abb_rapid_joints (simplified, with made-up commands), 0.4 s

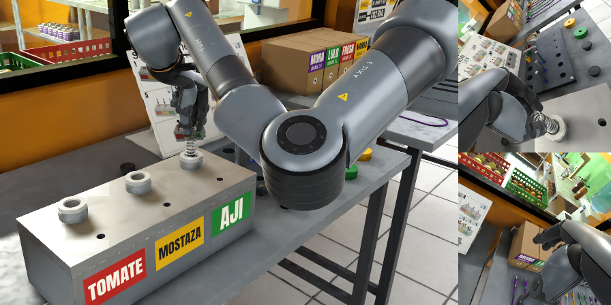R joints 12 79 31 132 74 -113 57, 432 -396 466, -1 0 -100, 90 -43 -1, 96, tips 17 -13 122, 29 106 123, 6 107 125, -18 107 121. L joints 7 62 0 121 95 -84 -43, 463 272 205, 0 0 -100, -22 98 0, 14, tips 17 -31 124, 25 -62 125, 6 -61 125, -13 -42 57. Torso joints 690. Base. Camera -67 907 543, 51 -74 -43, -82 -58 3
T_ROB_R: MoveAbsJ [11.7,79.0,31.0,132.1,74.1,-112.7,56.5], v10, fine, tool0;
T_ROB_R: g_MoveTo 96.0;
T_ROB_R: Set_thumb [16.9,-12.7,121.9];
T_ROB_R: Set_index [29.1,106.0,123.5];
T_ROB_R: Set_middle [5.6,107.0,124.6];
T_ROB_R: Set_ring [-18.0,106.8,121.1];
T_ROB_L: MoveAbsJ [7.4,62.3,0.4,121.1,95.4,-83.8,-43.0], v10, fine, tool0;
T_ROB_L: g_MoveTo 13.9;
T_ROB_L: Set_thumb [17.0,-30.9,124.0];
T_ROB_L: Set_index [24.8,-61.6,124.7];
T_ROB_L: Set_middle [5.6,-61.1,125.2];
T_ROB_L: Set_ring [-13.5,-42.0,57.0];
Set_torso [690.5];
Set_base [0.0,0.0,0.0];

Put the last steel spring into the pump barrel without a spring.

T_ROB_L: MoveAbsJ [5.6,60.8,-2.3,120.0,92.4,-81.3,-45.5], v80, fine, tool0;
T_ROB_L: g_MoveTo 0.0;
T_ROB_L: Set_thumb [17.9,-42.3,120.9];
T_ROB_L: Set_index [24.9,-57.3,123.0];
T_ROB_L: Set_middle [5.6,-54.2,123.1];
T_ROB_L: Set_ring [-13.3,-41.3,57.1];
